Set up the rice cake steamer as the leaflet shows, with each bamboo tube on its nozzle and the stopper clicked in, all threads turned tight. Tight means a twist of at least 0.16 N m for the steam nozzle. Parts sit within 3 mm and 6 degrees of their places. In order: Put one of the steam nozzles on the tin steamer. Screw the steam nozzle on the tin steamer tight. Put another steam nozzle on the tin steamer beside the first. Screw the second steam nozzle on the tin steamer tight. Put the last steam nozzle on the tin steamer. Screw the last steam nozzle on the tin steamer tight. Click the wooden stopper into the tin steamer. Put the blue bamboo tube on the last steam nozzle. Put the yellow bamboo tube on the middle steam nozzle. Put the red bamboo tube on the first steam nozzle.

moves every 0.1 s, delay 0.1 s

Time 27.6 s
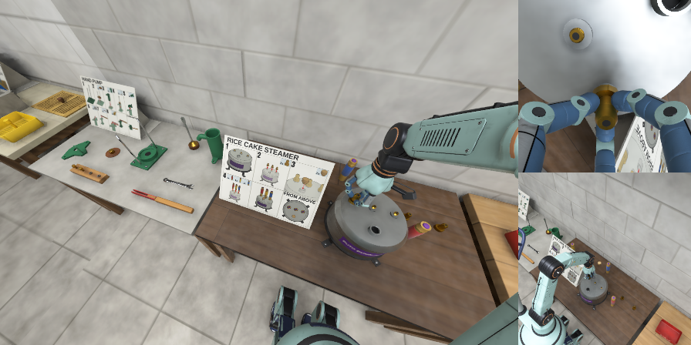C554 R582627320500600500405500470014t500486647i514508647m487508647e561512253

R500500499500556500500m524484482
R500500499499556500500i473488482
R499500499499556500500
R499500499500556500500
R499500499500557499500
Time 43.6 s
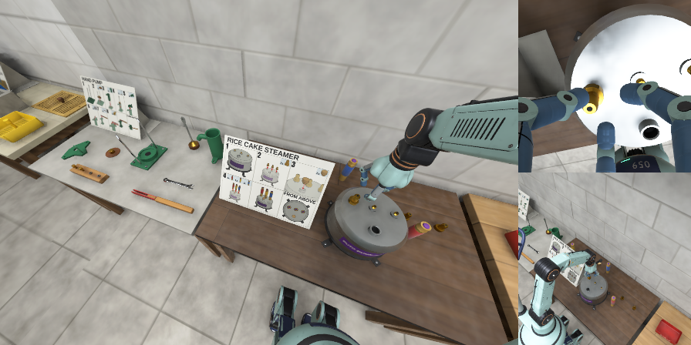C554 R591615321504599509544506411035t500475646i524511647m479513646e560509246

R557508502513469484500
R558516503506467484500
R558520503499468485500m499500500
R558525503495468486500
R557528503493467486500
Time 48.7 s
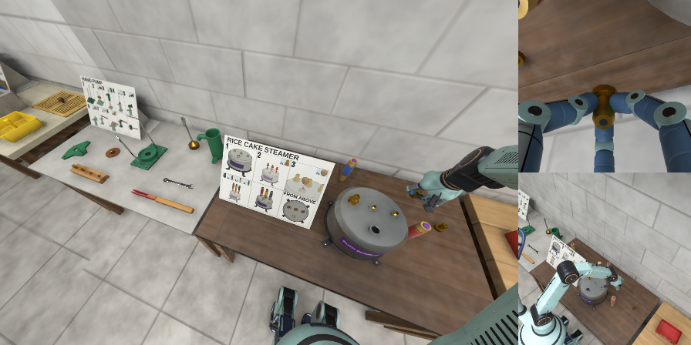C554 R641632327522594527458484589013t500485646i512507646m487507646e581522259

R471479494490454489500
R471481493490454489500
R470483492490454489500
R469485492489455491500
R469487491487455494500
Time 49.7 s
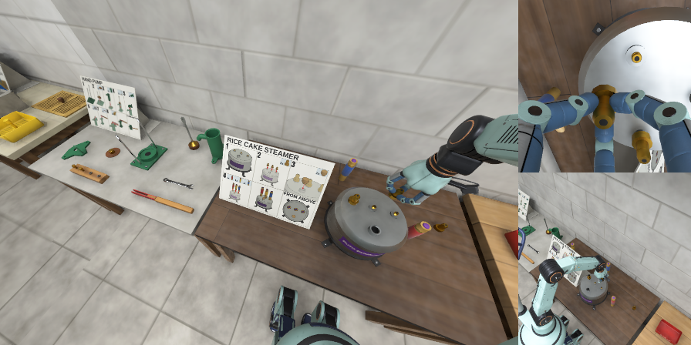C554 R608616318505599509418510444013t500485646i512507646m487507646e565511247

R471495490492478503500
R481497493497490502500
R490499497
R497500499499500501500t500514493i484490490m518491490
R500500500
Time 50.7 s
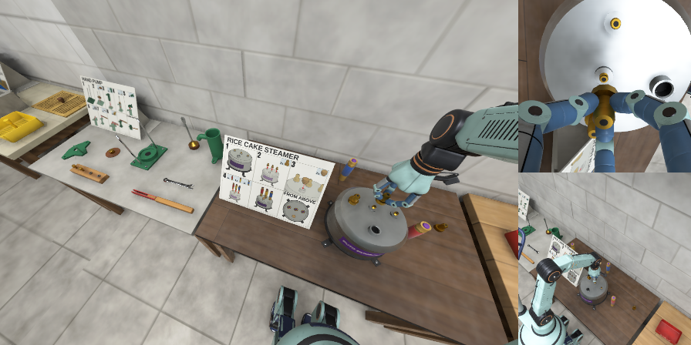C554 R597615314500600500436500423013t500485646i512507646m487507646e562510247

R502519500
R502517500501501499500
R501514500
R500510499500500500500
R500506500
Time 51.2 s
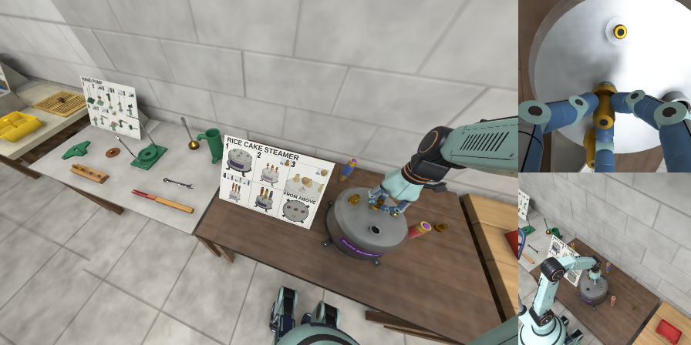C554 R598626314500600500436500423013t500485646i512507646m487507646e565512251

hold
R501501501500504500500
R500501500500523500500
R500501500500544500500
R500501500500555500500
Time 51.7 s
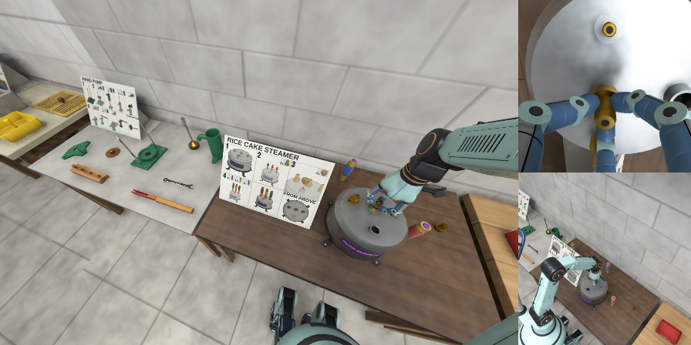C554 R598626314500600500420500439013t500486645i513507646m488508646e565512251

R500501500499557500500
R500501500499556500500
R500501500500556500500
R500501500500557500500
R500501500499558500500i482491489m516488489
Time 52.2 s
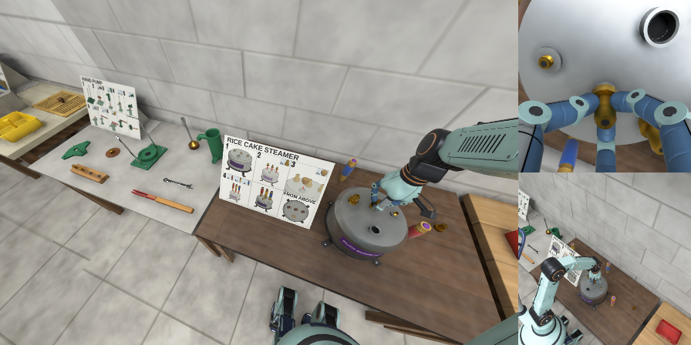C554 R598626314500600501408500539013t500486645i513507646m488509646e565512251

R500501500499556500500
R500501500500557500500
R500501501500556500500
R500501501500557500500
R500500501500556500500
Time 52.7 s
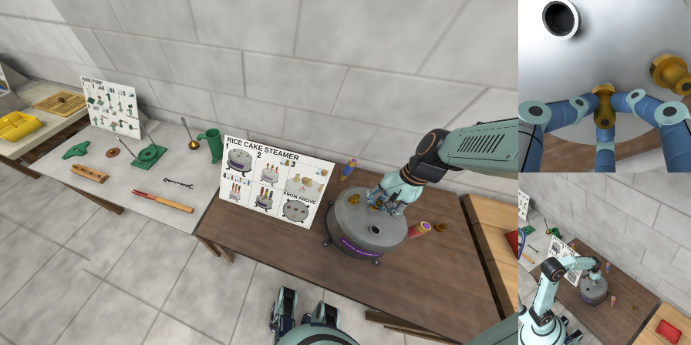C554 R598626314500600500488500599013t500486645i513507646m488508646e565512251

R500500501500556500500
R500500501500557500500
R500500501500556500500i482492490m516489490
R500500501500556500500
R500500501500555500500
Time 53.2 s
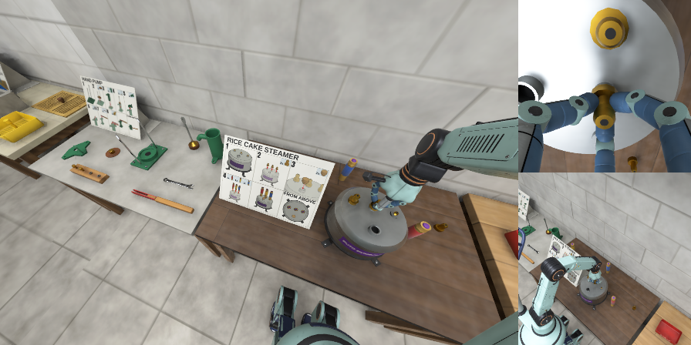C554 R597626314500600500574500568013t500485646i513507646m488508646e565512251

R500500501500557500500
R500500501500556500500
R501500501500556500500
R501500501500556500500
R501500501500556500500
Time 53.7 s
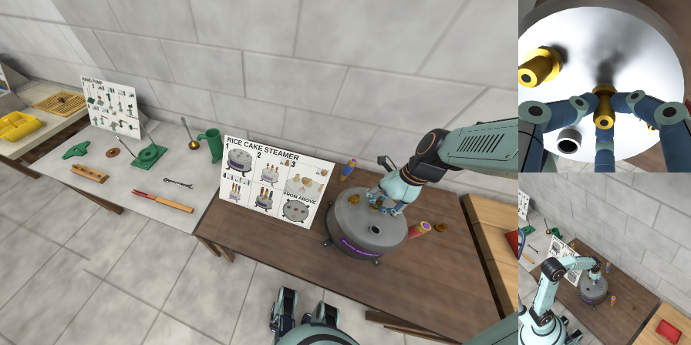C554 R598627314500600500592500461013t500485646i512507646m487508646e565512252

R501500501500556500500
R501500501500556499500
R501500501499556499500
R501500501500555500500
R501500501500553500500
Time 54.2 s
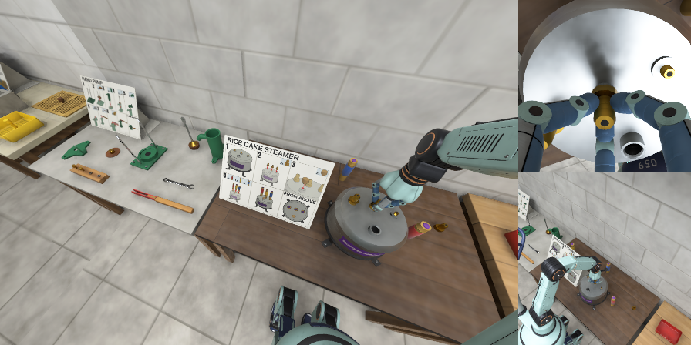C554 R598627314500600500512500401013t500486645i512508646m487508646e565513252

R501500500500533500500
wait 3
Rt500507497i491495496m509494495
Rt500501500i499500500m501500500
Rt500498500i502501500m498501500
Rt500496500i503502500m497501500
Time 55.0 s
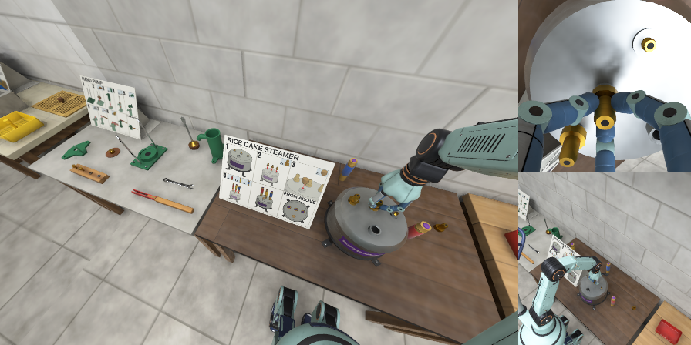C554 R598626314500600500473500404015t500485646i513508647m486509647e565512251

hold
Rt500498500
hold
Rt500501500
R499500500500488500500
R499500500500466500500
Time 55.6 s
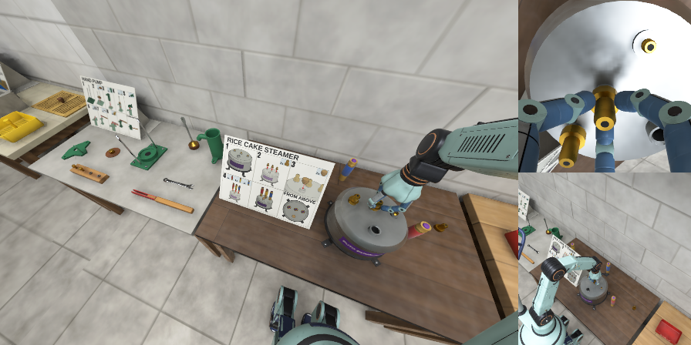C554 R598627314500600500473500404021t500482646i516510646m484510647e565513252

R499500500500449500500t500499500i501500500m499501500
R500500500500445500500t500498501i502500500
R500500500500445500500
R500500500500444500500t500498500
R500500500500443500500t500499500
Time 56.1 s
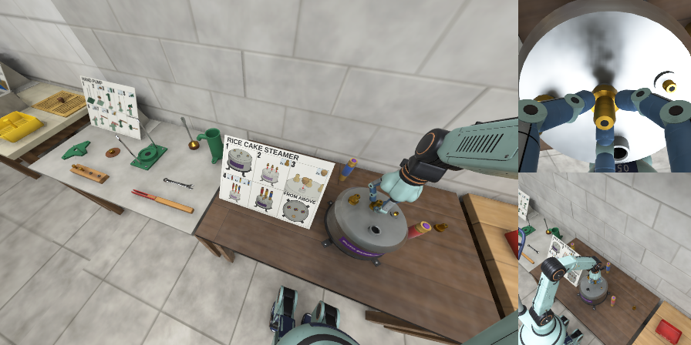C554 R598627314500600500555500416023t500481646i517510646m483510647e565513252

R500500499500444501500t500499500
R500500499500445501500
R500500499501444500500
R500500500501444500500
R500500500500444500500
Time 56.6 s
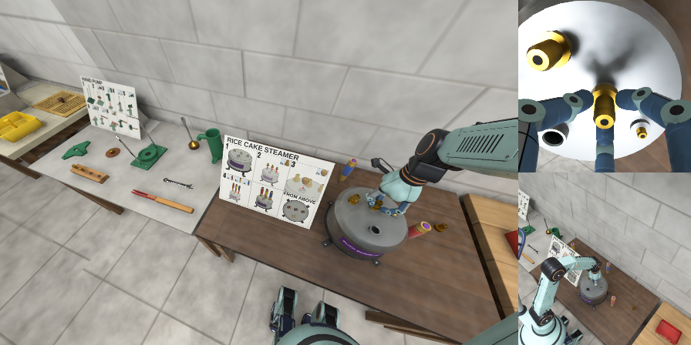C554 R597627314500600500600500506024t500480646i517510646m483511647e565512251

R500500500500445500500
R500500500500445500500
R501500499500443500500
R501500499500444500500
R500500500500445500500
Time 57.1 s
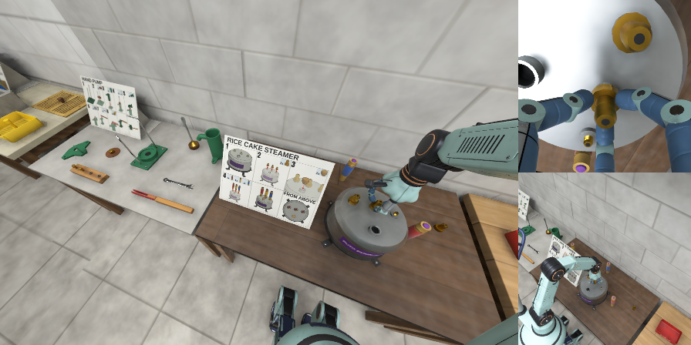C554 R598627314500600500544499590024t500480646i517510646m483511647e565512251

R500500500500444500500
R500500500500444500500
R501500500500444500500
R501500501500444500500
R500500501500444500500
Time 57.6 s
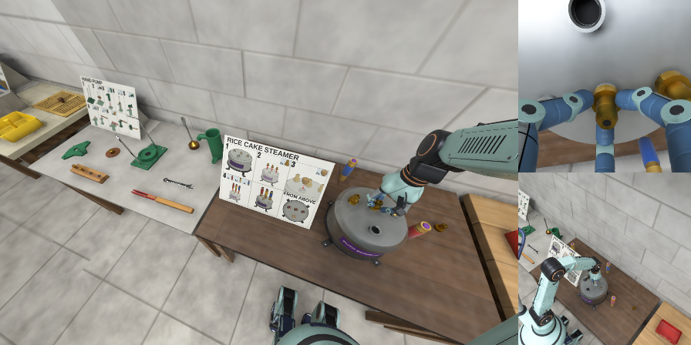C554 R598627314500600501445500583024t500480646i517510646m483511647e565512251

R500500501500445500500
R500500500500444500500
R500500500500444500500t500505500i496498500m504497500
R500500501500443500500
R500500501500456500500t500505500i496498500m504497500
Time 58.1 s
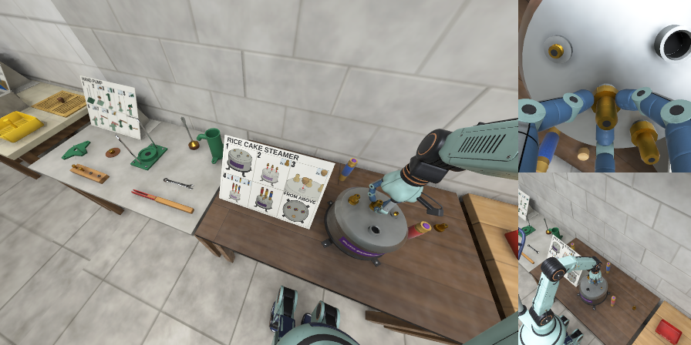C554 R598627314500600500400500495023t500481646i517510646m483510647e565512251

R499500500500479500500t500505500i496497500m501500500
R500500500500507500500t500505500i500499500
R500500500500534500500t500503498i495497497m506497497
R500501499500551500500t500510494i485491491m516490491
R500501499500556500500t500517489i475487483m524485483
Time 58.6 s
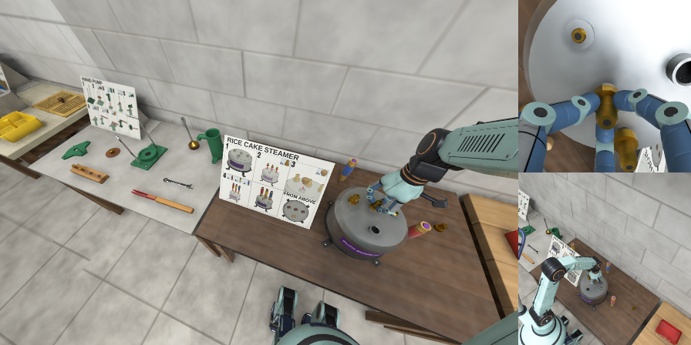C554 R598626314500600500405500468016t500486647i515509647m485509647e565513252

R500500499500556500500t500520488i473487481m526484481
R500499499500557500500i473488482m525484482
R499499500499555500500
R499499500499556500500
R499499500500557500500
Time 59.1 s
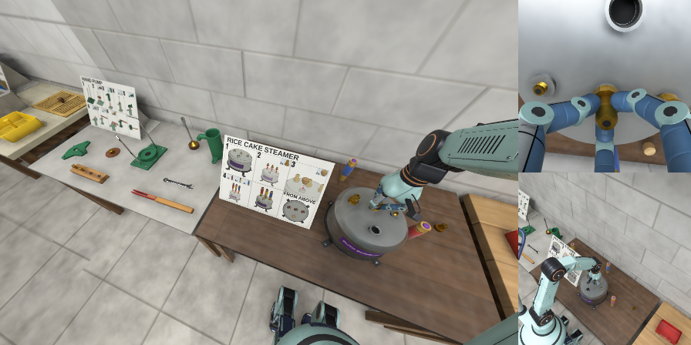C554 R598627314500600500431500573012t500487646i514507646m487507646e565512251

R499499500500556500500
R499499500500556500500
R499499500500557500500
R499499501500556500500
R500499501499556500500
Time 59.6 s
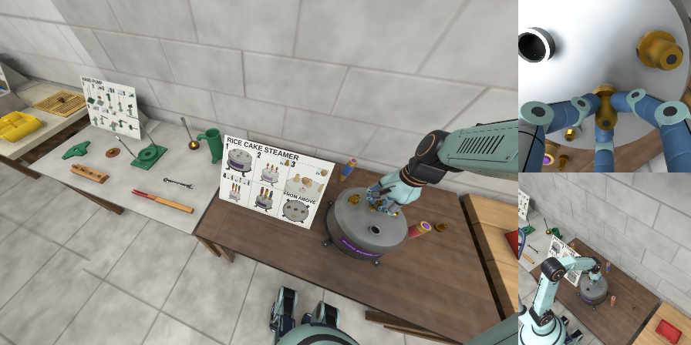C554 R597627314500600500530500596012t500487646i513507646m487507646e565512251

R500499501499556500500i473489483
R500499501500557500500
R500499501500557499500
R500499501500556499500
R500499501500555500500
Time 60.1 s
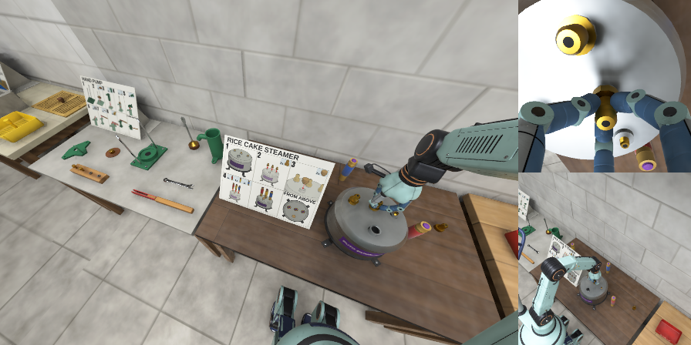C554 R597627314500600500598500522012t500487646i513507646m487507646e565513252

R501499501500555500500
R501499500500556500500
R501499500500556500500
R501499500500556500500
R500499500500556499500
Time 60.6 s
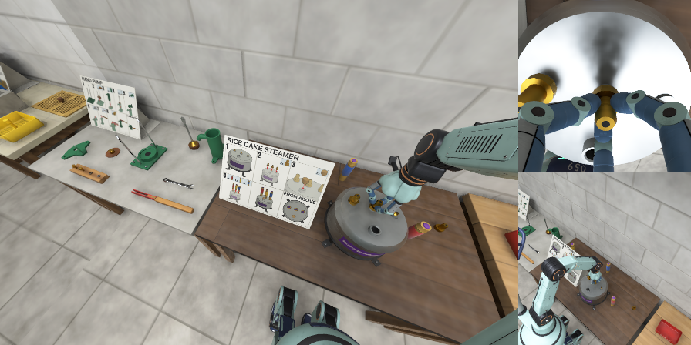C554 R597627314500600500568500427012t500487646i512508646m486506646e565513252

R500499500500556499500
R501499500500557500500
R501499500500544500500t500510495i486494493m514492493
R500499500500521500500t500499500i500499500m501500500
Rt500498500i502501500m498501500
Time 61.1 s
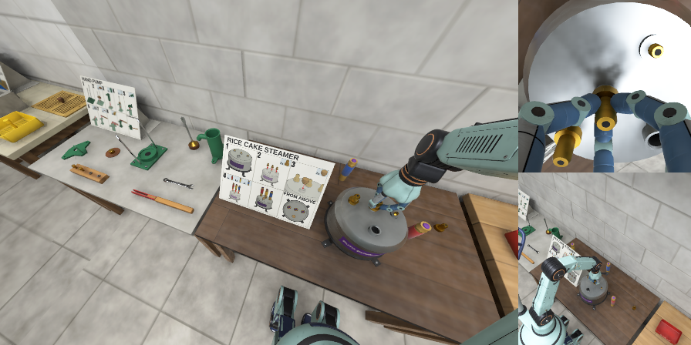C554 R598627314500600500478500402013t500487646i512508646m486507646e565513252

R500500500t500496500i503502500m497502500
Ri502502499m497501499
hold
Rt500498500
Rt500498500i501500500m500501500
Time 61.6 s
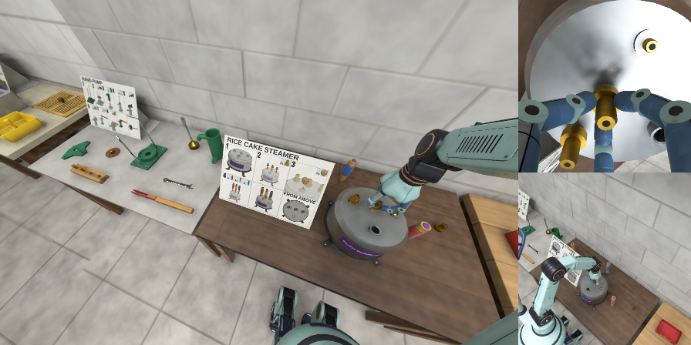C554 R598627314500600500473500404021t500483646i516510646m483509646e565513252

Rt500498501i501500501
Rt500498501i501500501
hold
Ri501500500m500501501
hold
R500500500500488500500
R500500500500465500500
R499500500500449500500
R499500500500445500500
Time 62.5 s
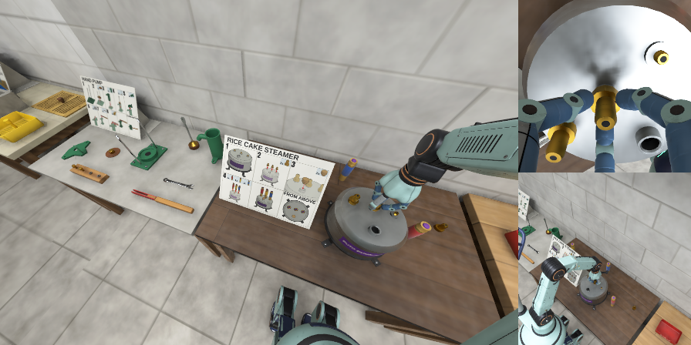C554 R598627314500600500507500400025t500480647i518510647m482510647e565513252

R500500500500445500500
R500500500500444500500
R500500499500443501500
R500500499500443501500
R500500500500445500500
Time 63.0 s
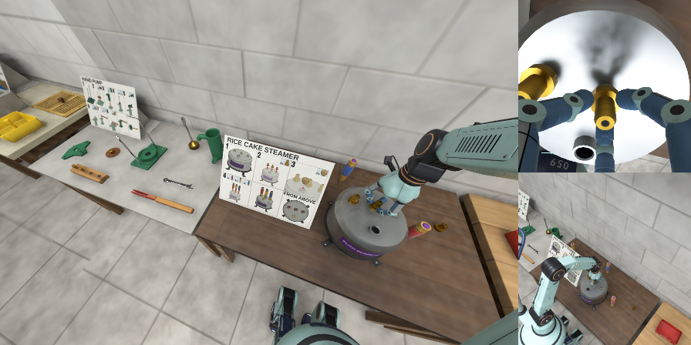C554 R597627314500600500585500447025t500480647i518510647m482510647e565513252

R499500500500445500500
R500500499500444500500
R500500499500444501500
R500500499500445501500
R501500500500444500500
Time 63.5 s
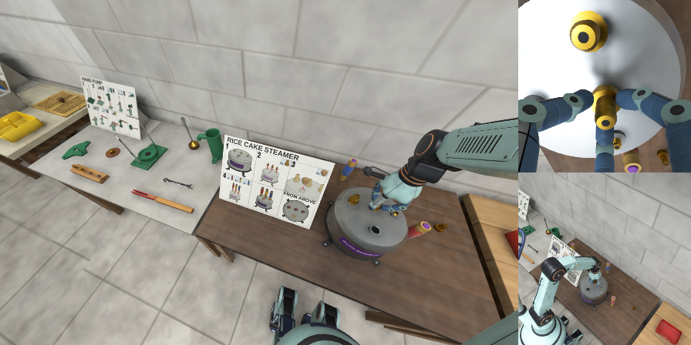C554 R597627314500600500589500546025t500480647i518510647m482510647e565512252

R501500500501444500500
R500500500500444500500
R500500500500444500500
R501500500500444500500
R501500500500444500500
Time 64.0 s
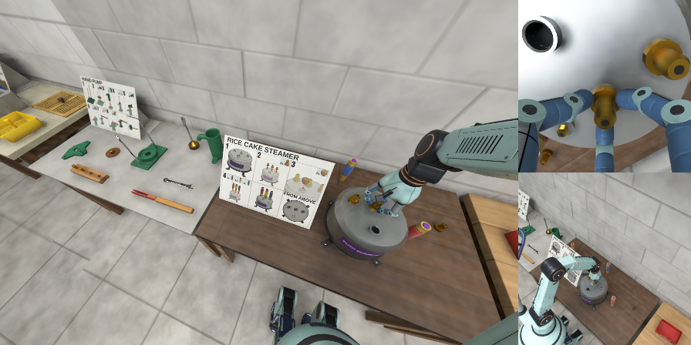C554 R598627314500600500494500600025t500480647i518510647m482510647e565512251

R500500500500444500500
R500500500500444500500
R501500501500444500500
R501500501500444500500
R500500501500443500500
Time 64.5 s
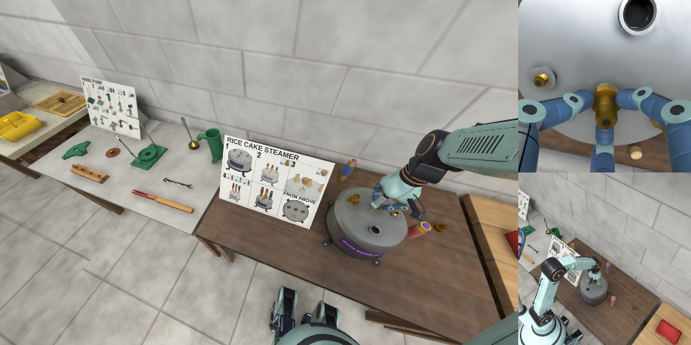C554 R598627314500600500411500545025t500480647i518510647m482510647e565512252

R500500500500444500500
R500500500500443500500
R500500500500444500500t500505500i496498500m505497500
R499500501500444500500
R499500501500457500500t500506500i496498500m505497500
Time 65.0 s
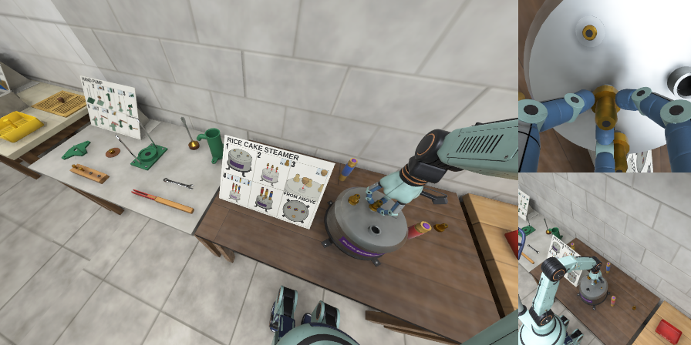C554 R598627314500600500411500454023t500481647i517510647m483510647e565513252

R500500500500479500500t500506500i495497500m501499499
R501500499500507500500t500506500i500499500
R501500499500534500500t500505497i494495496m509496495
R500501499500550500500t500512493i484490490m519490490
R500501499500555500500t500519487i475486482m527484482
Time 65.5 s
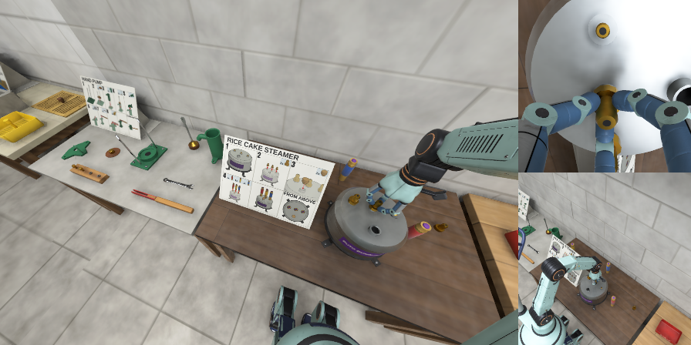C554 R598627314500600500414500448015t500486647i515508647m486508647e565513252

R500500499500556500500t500521487i473487482m527484481
R500499499500557500500m526484482
R500499499500556500500t500520488
R499499499500556500500
R499499499499556500500i473488482
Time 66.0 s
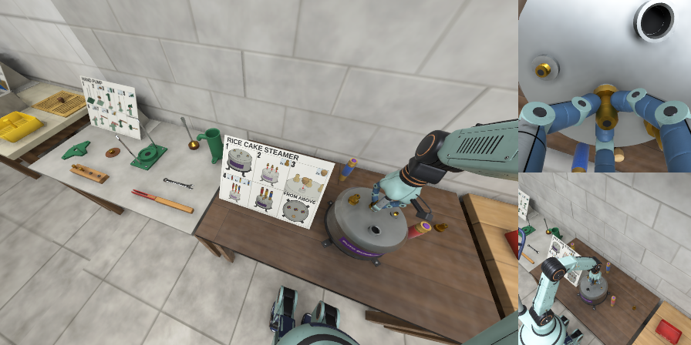C554 R598627314500600501413500549012t500487646i514507646m487507646e565513251

R499499500499556500500
R499499500500557500500
R499499500500556500500
R499499500500556500500
R499499500500556500500
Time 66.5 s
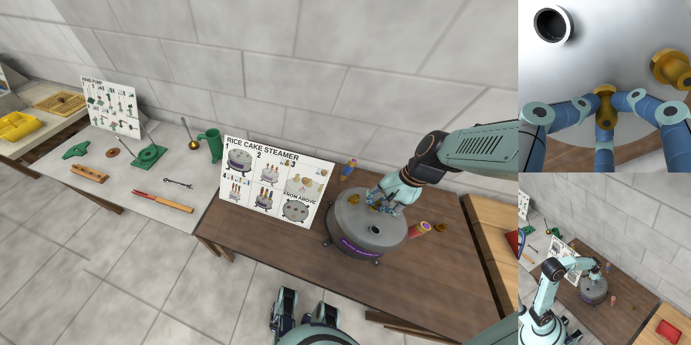C554 R598627314500600500498500600012t500487646i514507646m487507646e565513252

R499499501500556500500
R499499501500556500500
R499499501500557500500i473489482m525484482
R500499501500555500500
R500499501500556500500
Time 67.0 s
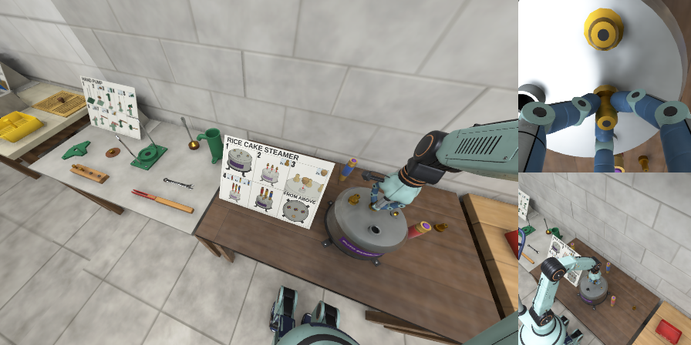C554 R597627314500600500586500551012t500487646i514507646m487507646e565512252

R500499501500556500500
R500499501500557500500
R501499501500557500500
R501499501500556500500
R501499501500557500500
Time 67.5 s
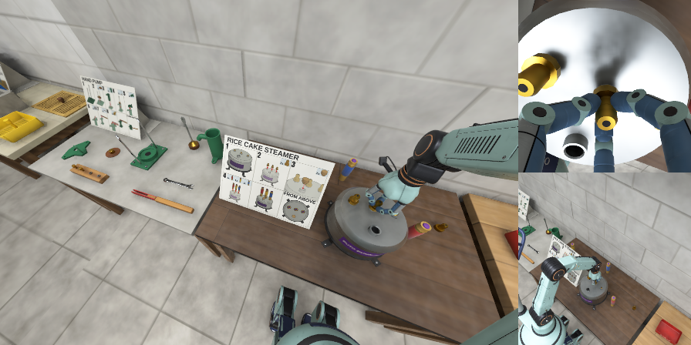C554 R597628314500600500587500451012t500487646i513507646m487507646e565513252

R501499501500556500500
R501499500500556500500
R501499500500556499500i473490482
R501499500500556499500
R501499500500544500500t500511495i485494493m514491493
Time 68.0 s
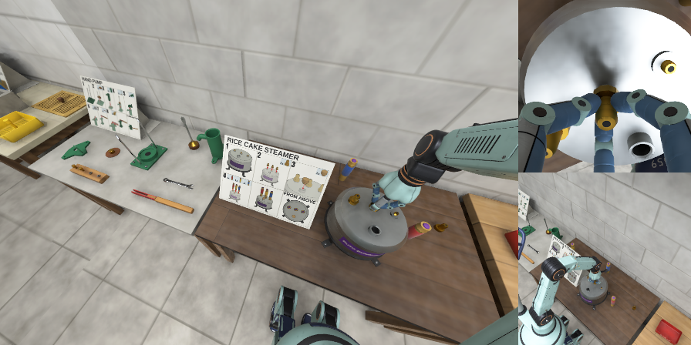C554 R597628314500600500502500400012t500487646i513508646m487507646e565513252

R501499500500522500500t500499500i500499500m501500500
Rt500498500i502501500m499501500
R500500500t500496500i504502500m497502500
Rt500496499m497502499
hold
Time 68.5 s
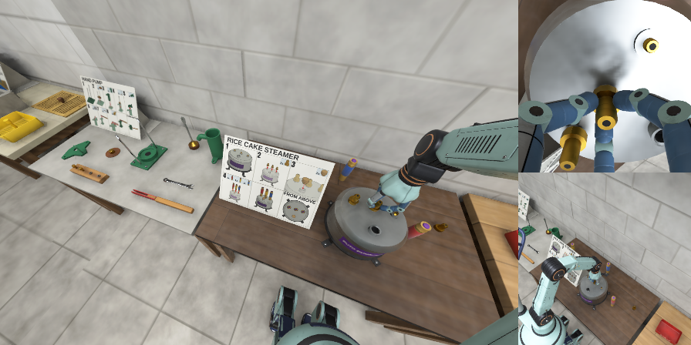C554 R598627315500600500472500404018t500485647i516509646m484508647e565513252

Rt500497500i500500499
Ri500500499
Ri500501500
Ri501501501
Rt500499500
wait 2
R500500500500477500500t500492500i506503500m494504500
R500500500500454500500
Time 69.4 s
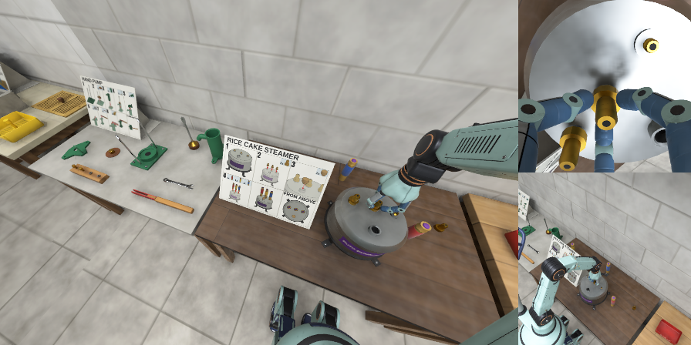C554 R598627314500600500473500404025t500480646i518511647m482510646e565513252

R500500500500446500500
R500500500500445500500
R499500500500445501500
R499500499500446501500
R500500499500445500500
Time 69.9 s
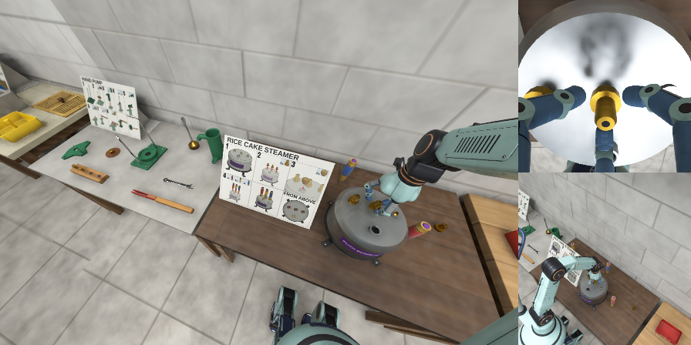C554 R597627314500600500570500428039t500472646i524514647m476514646e565513252

R500500500500446500500
R500500500500445500500
R500500500500446500500
R500500500500446501500
R500500500500446501500
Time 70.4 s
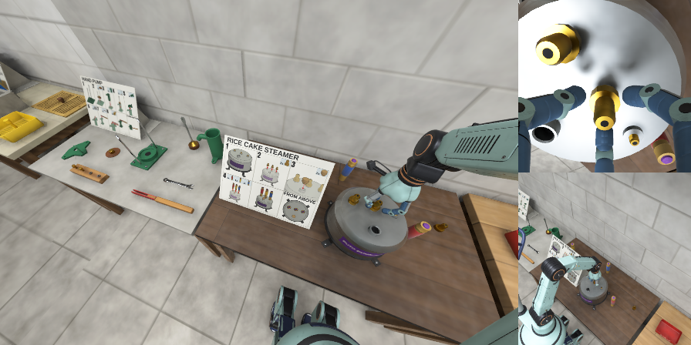C554 R597627314500600500598500522039t500472646i524514647m476514646e565513252

R501500500500445500500
R501501500501449500500
R500504499500469500500
R499508499500488500500t500504500i496498500m504498500
R499508500
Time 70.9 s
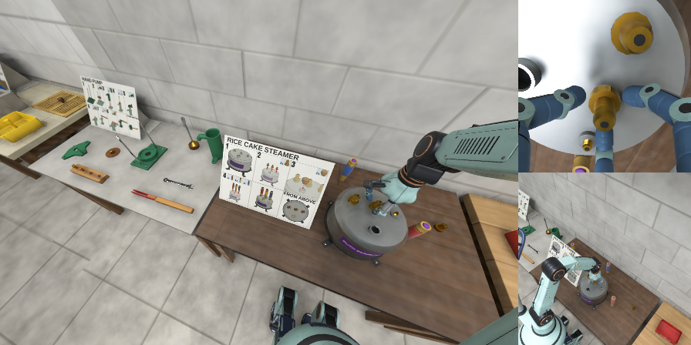C554 R597629314500600500553500585039t500472646i524514647m476514646e565513252

R500506500t500504500i496498500m504498500
R500503500t500504500i496497500m504498500
Rt500504500i496497500m504498500
Rt500504500i495497500m504498500
R500500500500504500500t500504498i493496497m507496497
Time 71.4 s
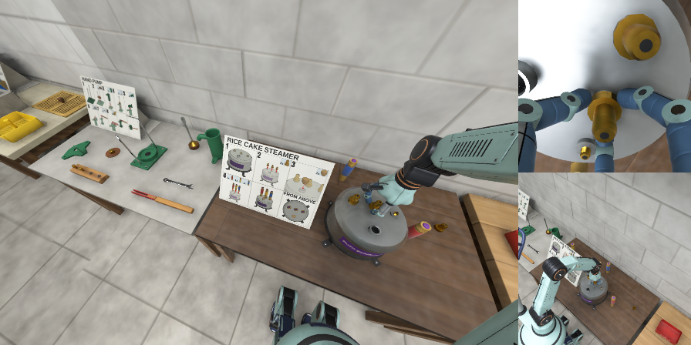C554 R597631314500600500553500585028t500478647i519511647m481511647e566514253

R500501500500523500500t500516492i478488487m521488487
R500501500500543500500t500526485i467481474m533481475
R500500500500553500500t500529483i463481470m535479471
R500499500500556500500i464482471
R500499500500555500500t500527484i464483472m534478472
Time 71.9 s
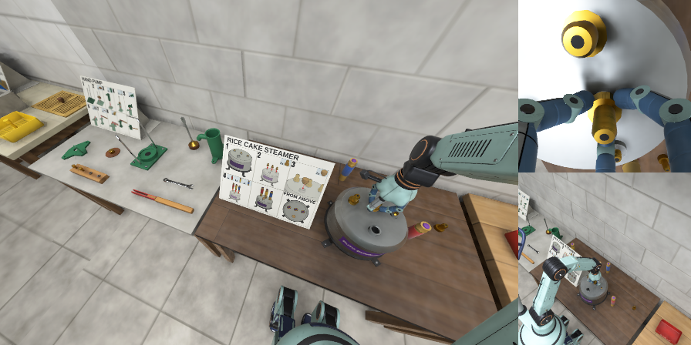C554 R597631314500600500593500537023t500481645i518508646m483511646e566514253

R500499500500555500500
R500499500500555500500i463484472
R500499500500555500500
R500499500500556500500
R500499500500553500500
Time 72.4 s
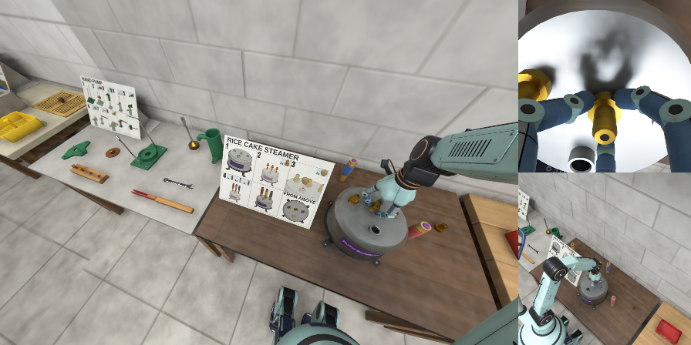C554 R597631314500600500579500439023t500481645i517508646m483511646e566514254

R500499500500543500500m533476472
R500499500500532500500i462486471
R500499500500527500500i460489471m530473472
R500499500500525500500m529471472
R500498500499516500500i458492471m528470472
